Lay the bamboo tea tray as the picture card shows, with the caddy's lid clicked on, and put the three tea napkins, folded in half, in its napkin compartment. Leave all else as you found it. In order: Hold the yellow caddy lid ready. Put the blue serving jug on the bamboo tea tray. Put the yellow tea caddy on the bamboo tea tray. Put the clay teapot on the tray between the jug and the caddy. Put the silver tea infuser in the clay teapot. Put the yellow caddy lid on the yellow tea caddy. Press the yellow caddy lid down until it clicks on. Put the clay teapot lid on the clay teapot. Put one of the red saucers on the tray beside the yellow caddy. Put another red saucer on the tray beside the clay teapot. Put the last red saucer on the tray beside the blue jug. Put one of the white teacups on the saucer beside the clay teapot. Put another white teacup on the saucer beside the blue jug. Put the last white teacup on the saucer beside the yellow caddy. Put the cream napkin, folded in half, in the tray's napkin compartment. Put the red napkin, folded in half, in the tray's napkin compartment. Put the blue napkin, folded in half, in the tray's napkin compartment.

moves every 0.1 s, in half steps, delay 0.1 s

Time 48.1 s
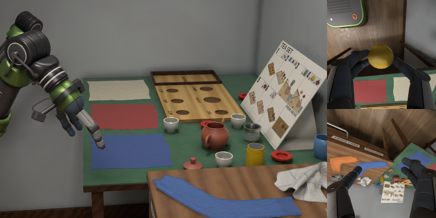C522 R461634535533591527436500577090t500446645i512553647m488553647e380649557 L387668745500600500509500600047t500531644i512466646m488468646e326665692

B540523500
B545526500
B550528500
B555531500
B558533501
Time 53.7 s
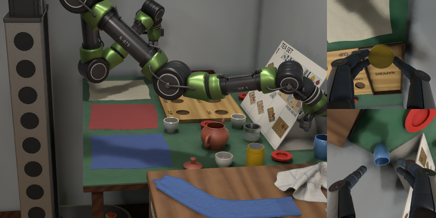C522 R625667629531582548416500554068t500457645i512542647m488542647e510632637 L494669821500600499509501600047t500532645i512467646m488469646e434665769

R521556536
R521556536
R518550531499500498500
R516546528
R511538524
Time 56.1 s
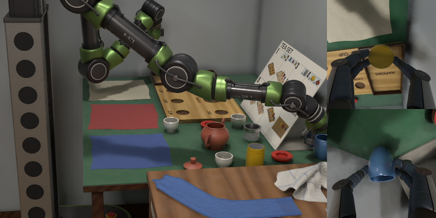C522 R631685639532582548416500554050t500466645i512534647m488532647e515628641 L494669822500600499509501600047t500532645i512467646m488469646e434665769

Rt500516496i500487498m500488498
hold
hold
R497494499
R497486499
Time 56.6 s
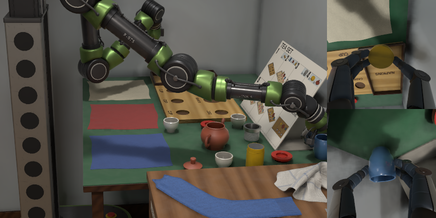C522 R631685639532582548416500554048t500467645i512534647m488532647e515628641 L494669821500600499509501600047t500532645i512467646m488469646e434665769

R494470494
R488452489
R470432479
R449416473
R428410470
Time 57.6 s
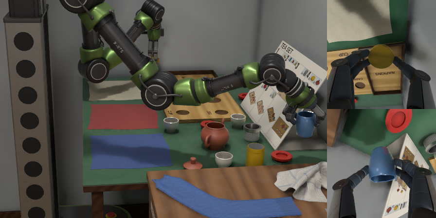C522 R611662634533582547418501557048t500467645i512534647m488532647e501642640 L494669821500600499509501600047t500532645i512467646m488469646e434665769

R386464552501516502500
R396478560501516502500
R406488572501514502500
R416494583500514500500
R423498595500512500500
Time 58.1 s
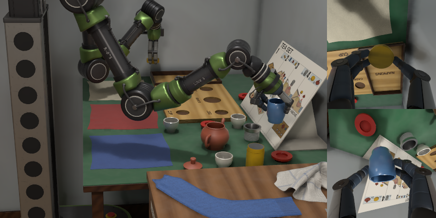C522 R591656645538582543424501566048t500467645i512534647m488532647e485654647 L494669822500600499509501600047t500532645i512467646m488469646e434665769

R434498600500510500500
R449498587501508502500
R464498566501506502500
R480498539
R489500519
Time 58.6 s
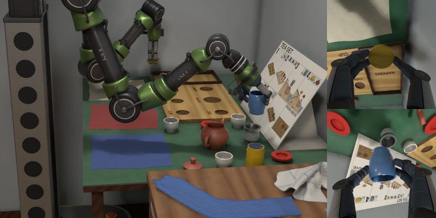C522 R580656662541582540429501571048t500467645i512534647m488532647e474659655 L494669822500600499509501600047t500532645i512467646m488469646e434665769

hold
hold
hold
R494498513
R490498528
R479500556
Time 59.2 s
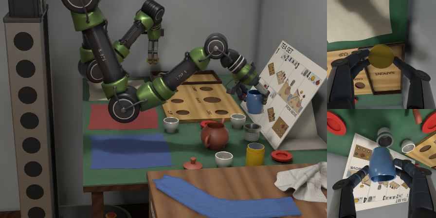C522 R579656664541582541429500571048t500467645i512534647m488532647e473660656 L494669822500600499509501600047t500532645i512467646m488469646e434665769

R471502581
R464506599
R462510608
R460514611
R460518611
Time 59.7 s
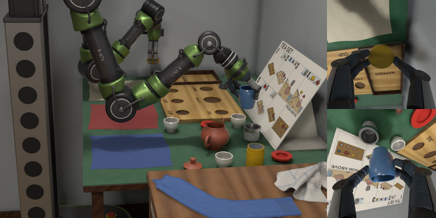C522 R574657679541582540429500571048t500467645i512534647m488532647e469661661 L494669822500600499509501600047t500532645i512467646m488469646e434665769

R460520611
R462522610
R462526610
R460530611
R460536614
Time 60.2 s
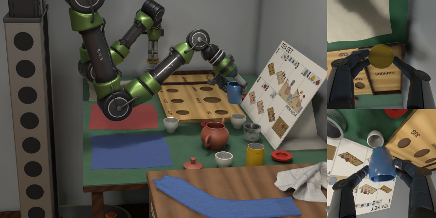C522 R567661701541582540429500571048t500467645i512534647m488532647e463662665 L494669822500600499509501600047t500532645i512467646m488469646e434665769

R460544611
R468550590
R476552566
R486552538
R491550520
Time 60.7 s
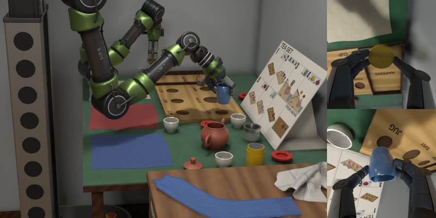C522 R560670721541582540429501571048t500467645i512534647m488532647e460663669 L494669822500600499509501600047t500532645i512467646m488469646e434665769

R497542509
R498530504
hold
hold
hold
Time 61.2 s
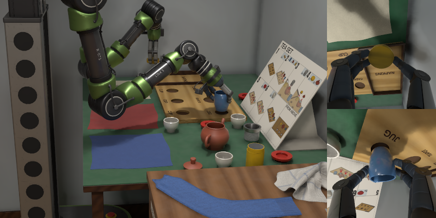C522 R559678724541582540429500571048t500467645i512534647m488532647e458663668 L494669822500600499509501600047t500532645i512467646m488469646e434665769

hold
hold
hold
R498498497
R500498496
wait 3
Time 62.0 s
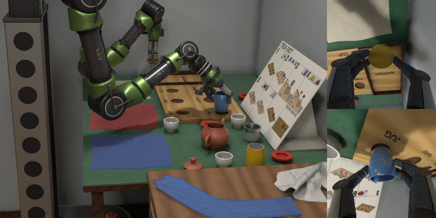C522 R559679724541582540429500571048t500467645i512534647m488532647e457663668 L494669822500600499509501600047t500532645i512467646m488469646e434665769

R499500498
R498502497
R498506497
R500508496
R499512498
R499512498
R499514498
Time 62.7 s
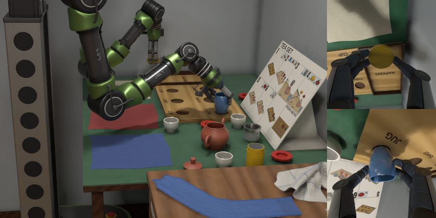C522 R559680724541582541429500571048t500467645i512534647m488532647e457663668 L494669822500600499509501600047t500532645i512467646m488469646e434665769

R499512498
R499510498
hold
Rt500514498i500486497m500487497
hold
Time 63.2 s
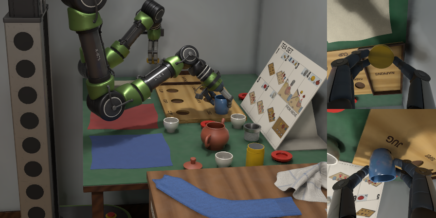C522 R560682724541582541429500571048t500468645i512534647m488532647e456664667 L494669822500600499509501600047t500532645i512467646m488469646e434665769

hold
Rt500507499i500493499m500493499
Rt500500499i500501500m500501500
Rt500499499i500502500m500502500
Rt500498499i500503500m500503500
Rt500497500i500504500m500503500
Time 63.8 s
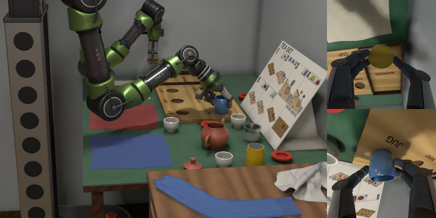C522 R560683724541582541429500571052t500466645i512536647m488534647e456664667 L494669822500600499509501600047t500532645i512467646m488469646e434665769

Rt500493500i500507500m500507500
Rt500494501i500504500m500507500
Rm500504500
hold
R494494499t500499500
R491486497
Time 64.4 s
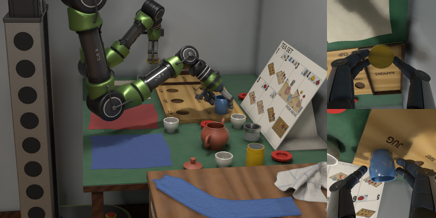C522 R560683723541582540429500571065t500459645i512541647m488541647e456664667 L494669822500600499509501600047t500532645i512467646m488469646e434665769

R482472490
R473456480
R469442467
R476428456498502501500
R486420442496502505500
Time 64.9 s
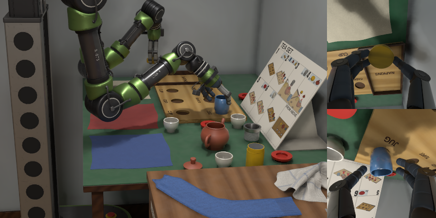C522 R556677721541582541429500571066t500458645i512541647m488541647e455664666 L494669822500600499509501600047t500532645i512467646m488469646e434665769

R497410426490502511500
R503416410485502514500
R509432399483502518500
R509456392481502519500
R510474386483502518500
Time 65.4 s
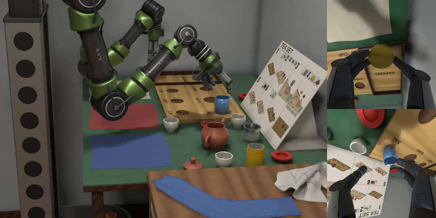C522 R555661706536587535430500572066t500458645i512541647m488541647e460663667 L494669822500600499509501600047t500532645i512467646m488469646e434665769

R512488383483502518500
R516494380482502516500
R518498377482502516500
R521498374484500515500
R522500372485500517500t500499500i500501500m500501500
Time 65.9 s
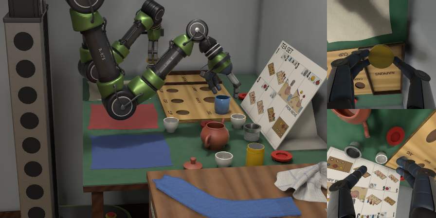C522 R558658683525594524431500572066t500458645i512541647m488541647e468661665 L494669822500600499509501600047t500532645i512467646m488469646e434665769

R525498372484502515500
R525498372484502515500
R526498374484502515500
R526498378485500514500
R528500382485500514500
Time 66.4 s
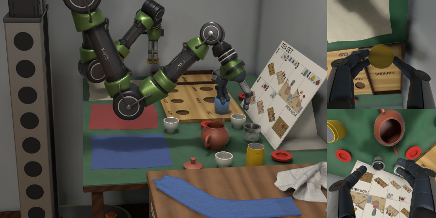C522 R563659658514598514431500573067t500457645i512542647m488542647e476659659 L494669822500600499509501600047t500532645i512467646m488469646e434665769

R529510386487500513500
R533524388486502511500
R536538393488502510500
R539550398488500510500
R537550414489500509500
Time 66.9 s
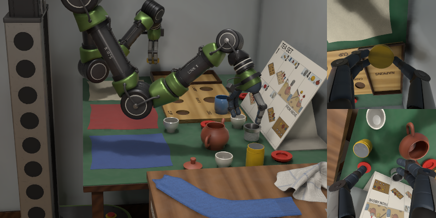C522 R569662635505600505432500573067t500457645i512542647m488542647e484655653 L494669822500600499509501600047t500532645i512467646m488469646e434665769

R529542434
R518528458495500503500
R509514477
hold
hold
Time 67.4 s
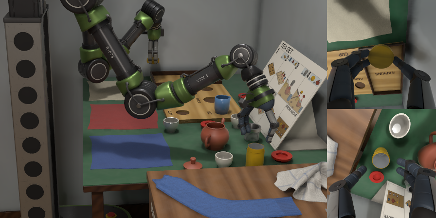C522 R575670622500600500432500573067t500457645i512542647m488542647e487653649 L494669821500600499509501600047t500532645i512467646m488469646e434665769

hold
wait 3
R498500504
hold
hold
hold
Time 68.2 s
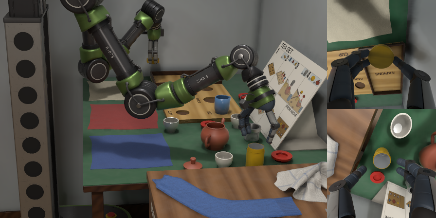C522 R575670622500600500431500573067t500457645i512542647m488542647e487653649 L494669822500600499509501600047t500532645i512467646m488469646e434665769

R497498499
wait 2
R497508499
R497518499
R497536499
R497550499
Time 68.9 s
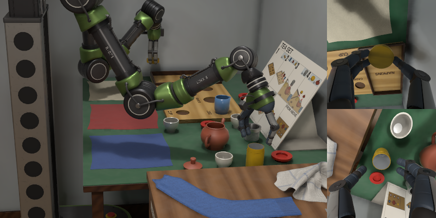C522 R575672622500600500431500573067t500457645i512542647m488542647e487653649 L494669822500600499509501600047t500532645i512467646m488469646e434665769

R497556499
R497556499t500501500i500499500m500499500
R497548499
R498538501
R498526501
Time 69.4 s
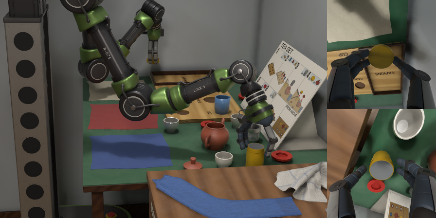C522 R575682622500600500431500573066t500458645i512541647m488541647e483655650 L494669822500600499509501600047t500532645i512467646m488469646e434665769

R498516501
hold
hold
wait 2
Rt500505500i500495500m500495500
hold
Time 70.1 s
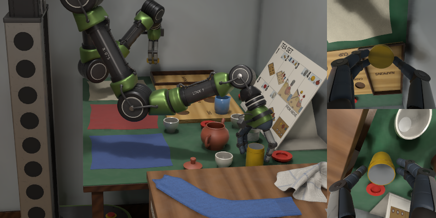C522 R575685622500600500431500573066t500458645i512541647m488541647e482656650 L494669822500600499509501600047t500532645i512467646m488469646e434665769

Rt500505500i500495500m500495500
Rt500505500i500495500m500495500
Rt500505500i500495500m500495500
Rt500505500i500495500m500495500
Rt500505500i500495500m500495500
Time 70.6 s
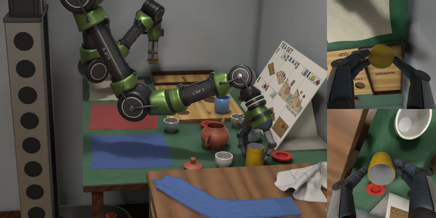C522 R575685622500600500431500573051t500465645i512534647m488534647e482656650 L494669822500600499509501600047t500532645i512467646m488469646e434665769

Rt500505500i500495500m500495500
Rt500501500i500499500m500499500
Rt500506499i500495499m500495499
Rt500512497i500491498m500491498
Rt500517495i500488497m500488497
Ri500488497
Ri500487497m500487497
Ri500486497
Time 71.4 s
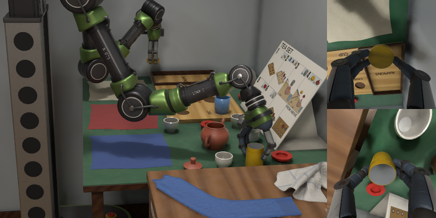C522 R575685622500600500431500573044t500470645i512531647m488530647e482656650 L494669822500600499509501600047t500532645i512467646m488469646e434665769

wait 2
R497492499
R497482499
R497462499
R498444501
R494420513500498500500
R487402528500494500500
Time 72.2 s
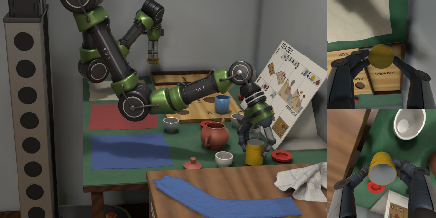C522 R575681622500600500431500573044t500470645i512531647m488530647e483655650 L494669822500600499509501600047t500532645i512467646m488469646e434665769

R478390550500488500500
R468394568500484500500
R465416582500482500500
R465442589500482500500
R466466595501480502500
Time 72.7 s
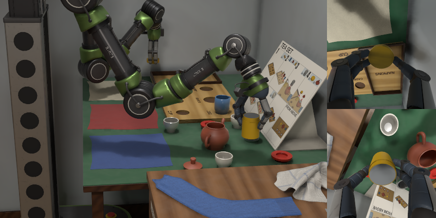C522 R571662631501600500426501568043t500470645i512531647m488530647e486654652 L494669822500600499509501600047t500532645i512467646m488469646e434665769

R466480603501480502500
R466488610501478502500
R464490618501478502500
R466490624501476502500
R467492629500476500500
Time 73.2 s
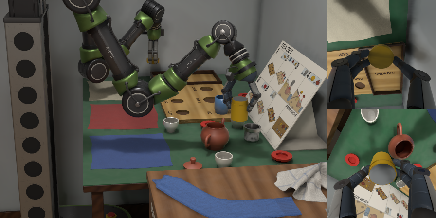C522 R565657652500600500418500557043t500470645i512531647m488530647e483656659 L494669822500600499509501600047t500532645i512467646m488469646e434665769

R469494632500476500500
R470496634502476499500
R474496633503476501500
R478496631503476501500
R481496629501476502500
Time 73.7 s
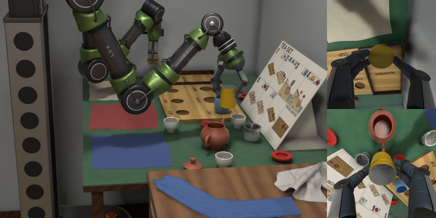C522 R559656678500600500409501542043t500470645i512531647m488530647e479657668 L494669822500600499509501600047t500532645i512467646m488469646e434665769

R484498627500476500500
R486500626500476500500
R486502626502476499500
R486502626503474501500
R486502626503474501500
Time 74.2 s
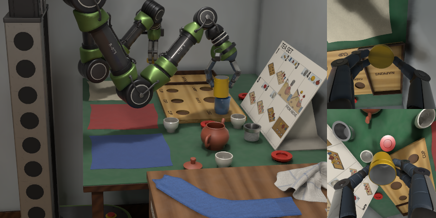C522 R556656704500600499404500527043t500470645i512531647m488530647e479655677 L494669822500600499509501600047t500532645i512467646m488469646e434665769

R485502624503474501500
R485504624502476499500
R487504623502476499500
R488506625502476499500
R487506623500476500500
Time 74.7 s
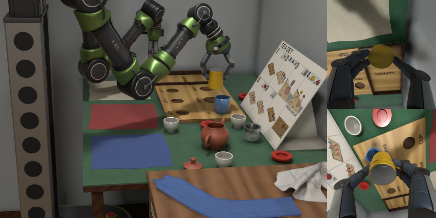C522 R553657729500600500400500510043t500470645i512531647m488530647e480652687 L494669822500600499509501600047t500532645i512467646m488469646e434665769

R488506625500476500500
R489510626502478499500
R489512631502478499500
R494518635502478499500
R496522638502476499500
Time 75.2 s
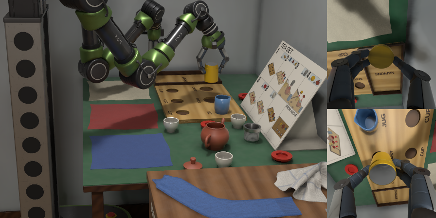C522 R551659754500600499400500494043t500470645i512531647m488530647e482646699 L494669822500600499509501600047t500532645i512467646m488469646e434665769

R500528636503478501500
R500532633503478501500
R501536619502482499500
R501538602502484499500
R499542572
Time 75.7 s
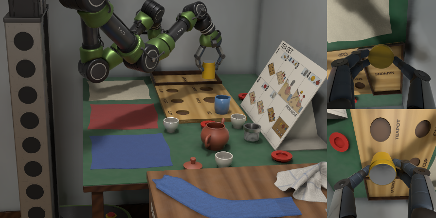C522 R551665781499600499402499479043t500470645i512531647m488530647e484635712 L494669822500600499509501600047t500532645i512467646m488469646e434665769

R499544546
R499548524
R499550513
R499542506
R498532501
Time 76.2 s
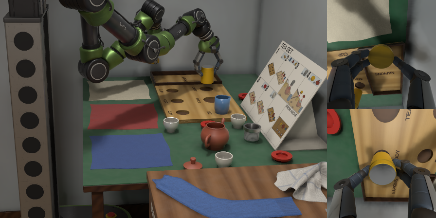C522 R551675792500600499403500474043t500470645i512531647m488530647e485630718 L494669822500600499509501600047t500532645i512467646m488469646e434665769

hold
R499508498
R499500498502498499500
hold
hold
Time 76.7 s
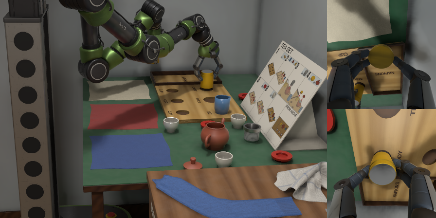C522 R551679793500600500403500474043t500470645i512531647m488530647e484630717 L494669822500600499509501600047t500532645i512467646m488469646e434665769

hold
R498500497
R498502497
R496506498
R496508498t500514497m500486497
R496510498
